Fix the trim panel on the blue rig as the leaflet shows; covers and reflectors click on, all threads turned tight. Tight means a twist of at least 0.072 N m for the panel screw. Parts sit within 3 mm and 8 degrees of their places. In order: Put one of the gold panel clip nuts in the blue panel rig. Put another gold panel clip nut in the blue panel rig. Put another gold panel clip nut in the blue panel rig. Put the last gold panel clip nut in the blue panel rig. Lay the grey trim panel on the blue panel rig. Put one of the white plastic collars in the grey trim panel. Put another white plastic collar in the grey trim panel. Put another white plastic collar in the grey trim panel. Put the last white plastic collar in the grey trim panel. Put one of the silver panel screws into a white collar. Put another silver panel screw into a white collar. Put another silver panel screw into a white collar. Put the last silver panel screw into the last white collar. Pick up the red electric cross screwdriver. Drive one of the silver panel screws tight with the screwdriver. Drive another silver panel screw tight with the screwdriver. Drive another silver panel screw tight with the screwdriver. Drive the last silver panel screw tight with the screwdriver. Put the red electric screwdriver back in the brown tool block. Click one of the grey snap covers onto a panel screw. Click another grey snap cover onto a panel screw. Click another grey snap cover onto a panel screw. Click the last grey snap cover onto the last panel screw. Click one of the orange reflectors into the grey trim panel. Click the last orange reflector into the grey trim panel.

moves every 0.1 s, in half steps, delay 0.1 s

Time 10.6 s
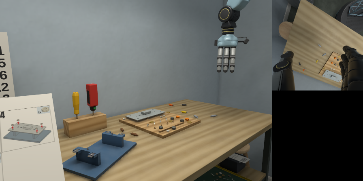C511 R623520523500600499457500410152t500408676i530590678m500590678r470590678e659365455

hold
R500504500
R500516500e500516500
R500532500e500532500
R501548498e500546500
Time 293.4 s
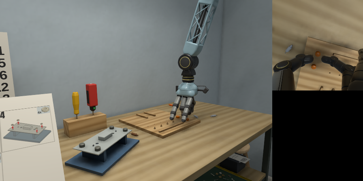C511 R565580500501600500442500418022t500476658i530624657m500521660r470624657e595404467

R500522500
R499516502
R498510499
hold
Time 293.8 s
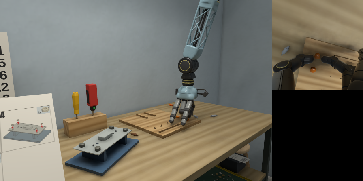C511 R565584500500600499442499418022t500476658i530624657m500521660r470624657e595408468

hold
hold
Rt500504499m500497500
Rt500505499m500495500
hold
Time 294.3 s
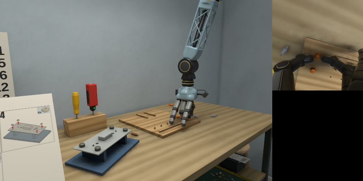C511 R565585500500600499442499418020t500477658i530624657m500520660r470624657e595408468

Rt500504500m500495500
Rm500495500
Rt500499499m500499499
Rt500500499i500497503m500497498r500495504
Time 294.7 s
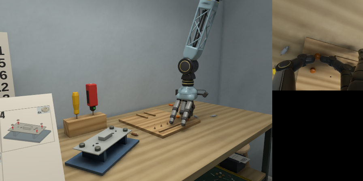C511 R565585500500600499442499418012t500481658i530624657m500516661r470624657e595408468

Ri500495505r500493506
R500498500t500502499i500493506m500496499r500493506
R500494500i500492506r500493505
R500490500i500493505r500492506
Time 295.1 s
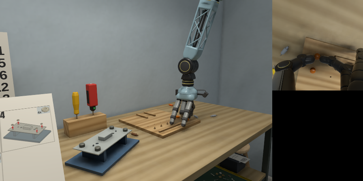C511 R565585500500600499442499418013t500480658i530620661m500515660r470618662e595408468

R500484500i500493505r500493505
R500472500i500493504r500494504
R500454500i500495503
R494436495500504500500
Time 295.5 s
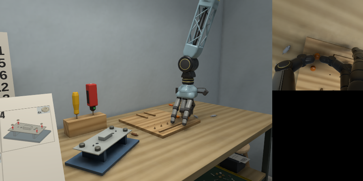C511 R565582500500600499442499418012t500480658i530611668m500515661r470610668e595405468

R479420483500512500500
R454426467500518500500
R427450445498522499500
R409478430498526499500
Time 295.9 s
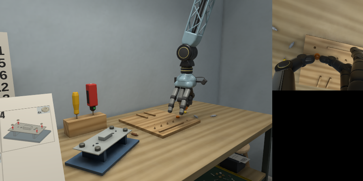C511 R561567497500600500436500423012t500480658i530608669m500515661r470608669e592391464

R404492427498530499500
R402498427498532499500
R402500427500534500500
R403502425500536500500
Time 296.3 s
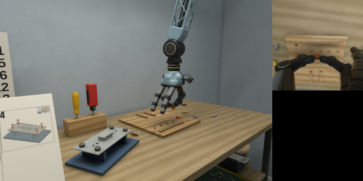C511 R541564482500600499422500438012t500480658i530608669m500515661r470608669e571386456

R403500425500536500500
R402498427498536499500
R402500427501536498500
R402500427500536500500
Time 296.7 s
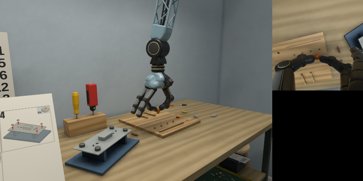C511 R521564467500600499408500461012t500480658i530608669m500515661r470608669e550385445

R401500424500536500500
R404500428500534500500
R403500425500530500500
R407500427500528500500
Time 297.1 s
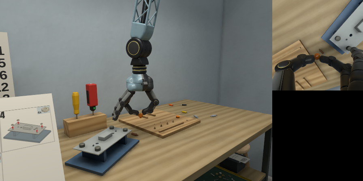C511 R501564452500600500401500486012t500480658i530608669m500515661r470608669e531385430

R413500432500524500500
R424504441500518500500
R437510452500514500500
R456518468500510500500
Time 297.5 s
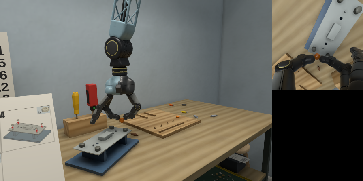C511 R482564438501600499400501504012t500480658i530608669m500515661r470608669e517387416

R475524483
R492522494
R498512499501500503500
hold
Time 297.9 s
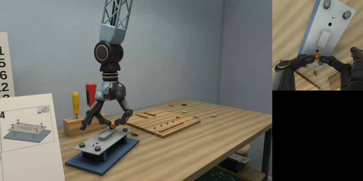C511 R476569433501600499400501509012t500480658i530608669m500515661r470608669e512392412

hold
hold
hold
hold
hold
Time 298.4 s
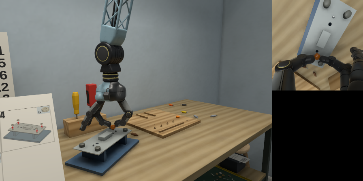C511 R476569433500600500400500509012t500480658i530608669m500515661r470608669e512392412

R502502496
R501506494
R500508491501502498500
R500508491
R499510493
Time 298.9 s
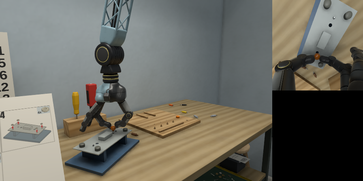C511 R476570432501600500400501509012t500480658i530608669m500515661r470608669e512393411

R501512498
R500510500
R500508500
R500508500
